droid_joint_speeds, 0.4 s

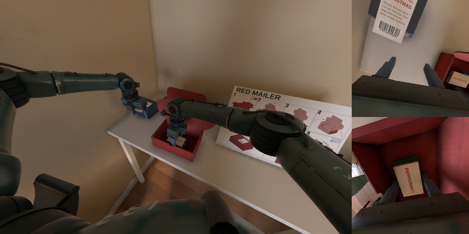R joints 83 -12 -102 55 90 -77 -12, 475 120 34, 0 1 -100, 98 -17 0, 63. L joints 105 56 -119 90 94 -63 27, 536 343 105, 21 -3 -98, -8 -100 1, 74. Torso joints 352. Base. Camera 111 23 509, 73 21 -65, 27 -96 0

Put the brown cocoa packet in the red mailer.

[0.10, 0.01, -0.03, 0.05, 0.10, -0.01, 0.02, 0.39, 0.01, 0.00, 0.00, 0.00, 0.00, -0.01, 0.00, 0.32, -0.005, 0.000, 0.000, 0.000]
